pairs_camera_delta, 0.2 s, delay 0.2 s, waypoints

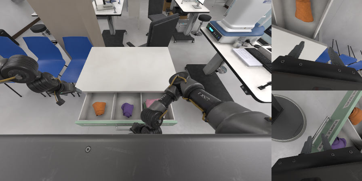R -20 273 602, -46 34 82, -69 -71 -9, 31. L -412 15 594, -5 24 97, -98 15 -9, 80. Base. Camera 1432, 0 -53 -85

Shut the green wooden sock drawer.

R: position x=-6 y=+11 z=+17 rotation rx=+3.0 ry=+4.9 rz=+15.4 | L: position x=+0 y=-1 z=+0 rotation rx=+0.1 ry=-0.7 rz=+0.0 | base forward=+0 left=+0 turn_left=+0.0
